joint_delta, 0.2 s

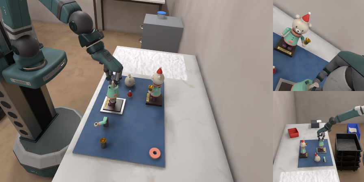R joints 17 5 113 25 -1, 555 -132 144, -1 0 -100, 96 -28 0, 0, tips 15 36 124, 16 57 126, 7 45 63. Torso joints 468. Camera 733 -616 554, -12 74 -66, 97 23 7

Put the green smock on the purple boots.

R499499506490502499t501511496i502489496m500500500
